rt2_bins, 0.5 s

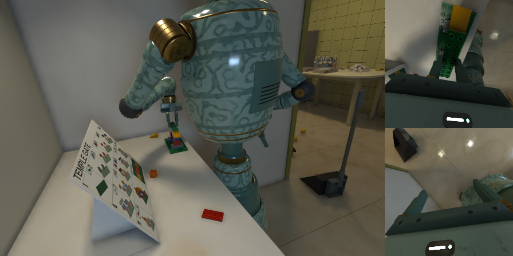R 26 -335 732, -34 -30 -89, -62 78 -3, 110. L 334 79 883, -14 9 -99, -40 -91 -3, 31. Base. Camera -493 624 1240, 72 -59 -37, -66 -75 -8

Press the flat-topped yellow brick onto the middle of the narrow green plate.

0 128 128 128 128 128 128 0 128 128 129 128 128 128 149 128 128 128
